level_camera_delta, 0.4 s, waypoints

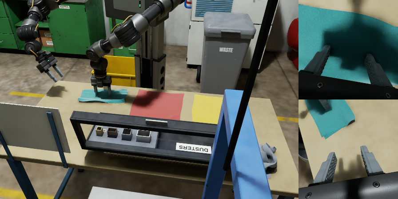R -525 761 1241, 54 82 -18, -32 0 -95, 48. L -277 870 1227, 0 100 0, 100 0 -7, 67. Base. Camera 884, 0 60 80, 100 0 0

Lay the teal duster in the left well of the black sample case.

R500500500 L500504499500500500492 B500500500
